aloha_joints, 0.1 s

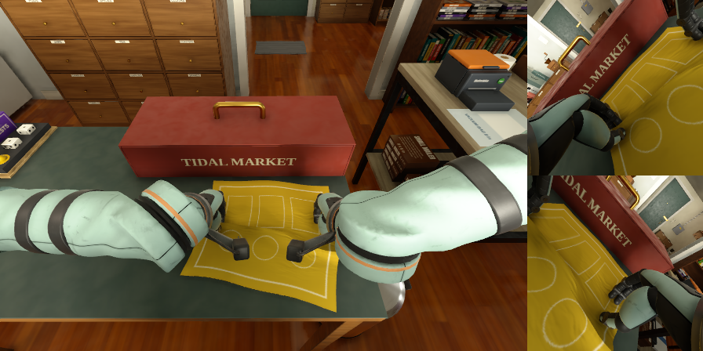R joints 128 58 -110 137 -153 86 -87, 483 -104 13, 2 0 -100, 100 -4 2, 24, tips 13 23 104, 18 60 105, 4 59 105. L joints 85 53 -61 134 85 -121 130, 490 86 11, 2 0 -100, -100 4 -2, 3, tips 14 -36 101, 18 -51 104, 3 -53 104. Torso joints 94. Base. Head 0 28. Camera 266 0 402, 67 0 -75, 0 -100 0
[1.476, 0.933, -1.073, 2.333, 1.484, -2.109, 2.275, 0.04, 0.014, -0.036, 0.101, 0.018, -0.051, 0.104, 0.003, -0.053, 0.104, 2.240, 1.019, -1.923, 2.383, -2.663, 1.500, -1.510, 0.30, 0.013, 0.023, 0.104, 0.018, 0.060, 0.105, 0.004, 0.059, 0.105, 0.094, 0.000, 0.000, 0.000, 0.002, 0.488]

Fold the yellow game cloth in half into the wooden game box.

[1.475, 0.933, -1.073, 2.333, 1.484, -2.108, 2.274, 0.01, 0.014, -0.039, 0.101, 0.018, -0.048, 0.104, 0.003, -0.050, 0.104, 2.236, 1.018, -1.925, 2.382, -2.665, 1.499, -1.508, 0.42, 0.013, 0.016, 0.105, 0.018, 0.062, 0.106, 0.004, 0.062, 0.106, 0.093, 0.000, 0.000, 0.000, 0.002, 0.488]
